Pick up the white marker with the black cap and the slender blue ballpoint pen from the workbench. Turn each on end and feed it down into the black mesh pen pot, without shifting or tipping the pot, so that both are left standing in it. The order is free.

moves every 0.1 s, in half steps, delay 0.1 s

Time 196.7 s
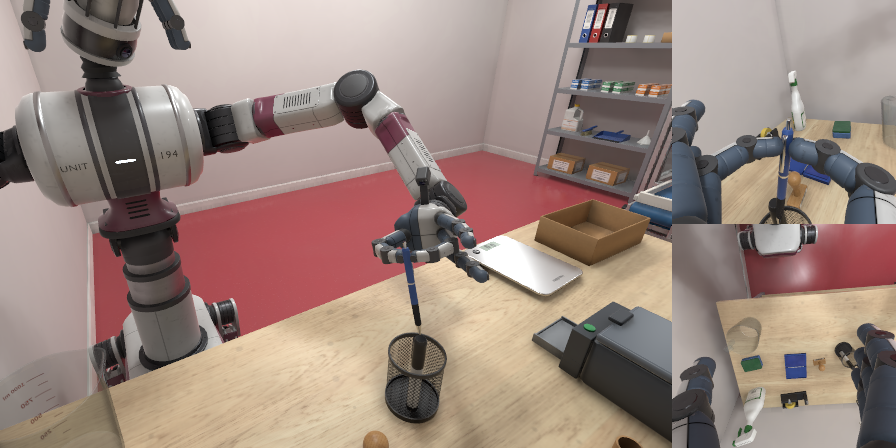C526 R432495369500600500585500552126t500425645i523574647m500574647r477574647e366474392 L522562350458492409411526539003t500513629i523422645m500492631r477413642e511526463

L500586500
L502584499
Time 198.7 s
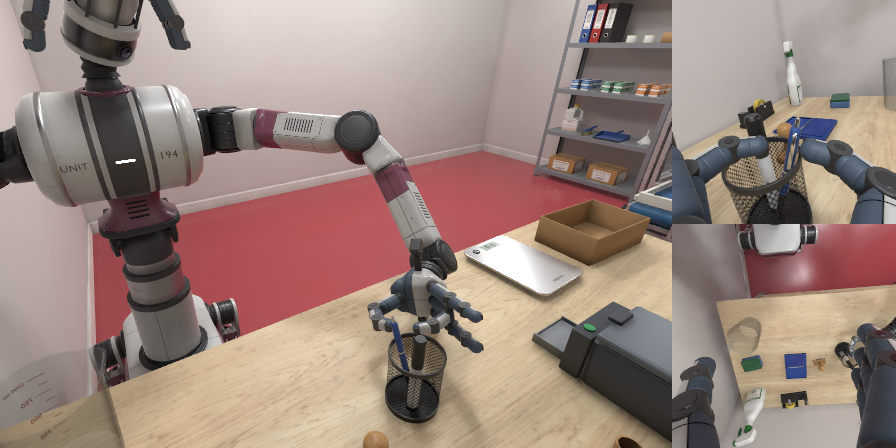C526 R432495369500600500585500552126t500425645i523574647m500574647r477574647e366474392 L522591351458492409411526538031t500525629i523398630m500476631r477402633e511546455

L524468551i500497497
L532456569i500497498
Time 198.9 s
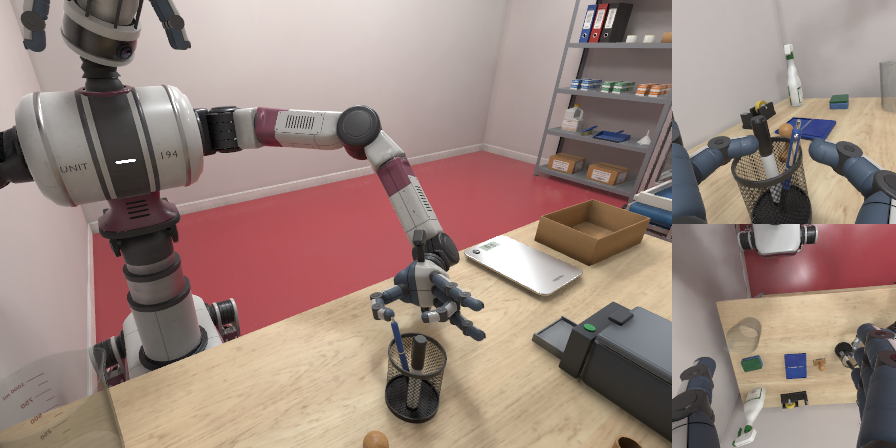C526 R432495369500600500585500552126t500425645i523574647m500574647r477574647e366474392 L524588355459492409411526538043t500531630i523401632m500470631r477403634e512544458

L537448580t500501500
L534450577i500497497e507462562
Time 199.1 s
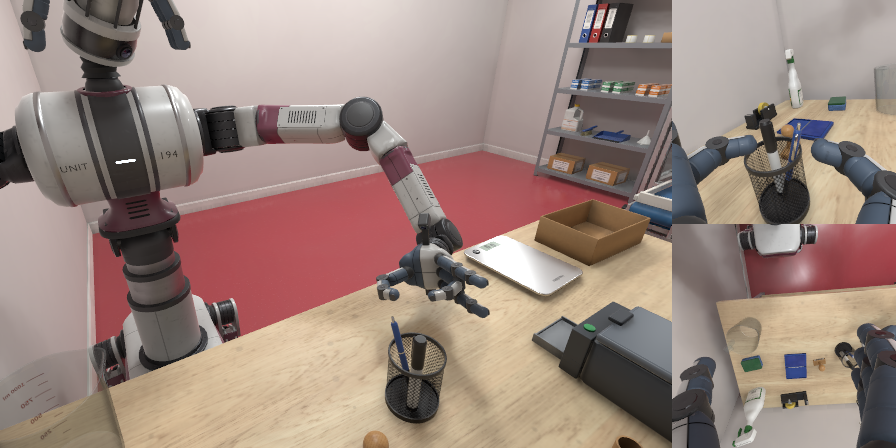C526 R432495369500600500585500552126t500425645i523574647m500574647r477574647e366474392 L528583363459492409411526538045t500533630i523399631m500470631r477403634e514540464

L529458566
L523468549i500499499
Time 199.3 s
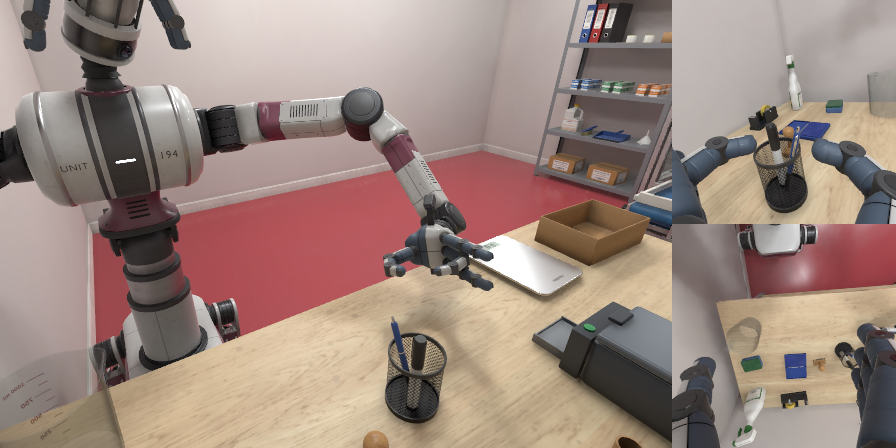C526 R432494369500600500585500552126t500425645i523574647m500574647r477574647e366474392 L531578371459492409411526538045t500533629i523398630m500469631r477403634e515536472

L517478534
L509490516
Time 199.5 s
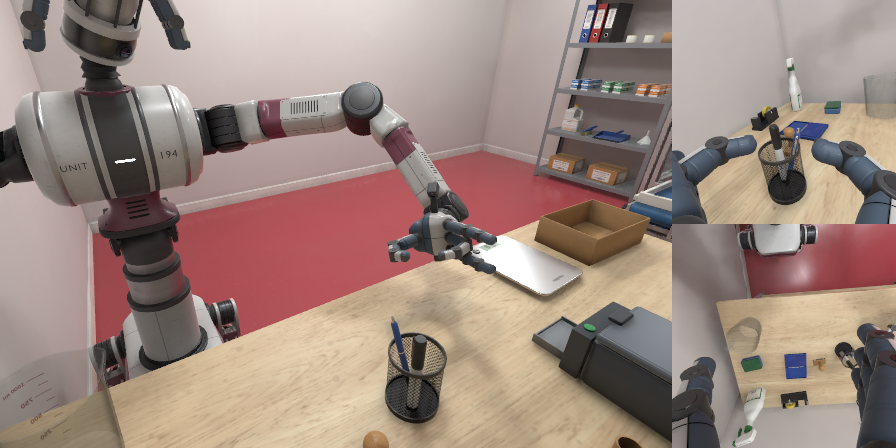C526 R432495369500600500585500552126t500425645i523574647m500574647r477574647e366474392 L533575375459492409411526538045t500533629i523397629m500469631r477403634e515534476

L502498506
L500500500
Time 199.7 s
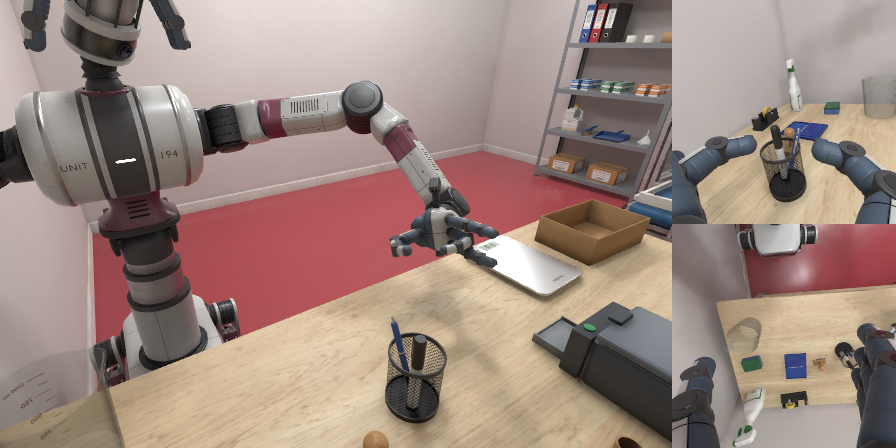C526 R432495369500600500585500552126t500425645i523574647m500574647r477574647e366474392 L534574377459492409411526538045t500533629i523397629m500469631r477403634e515533478

hold
hold
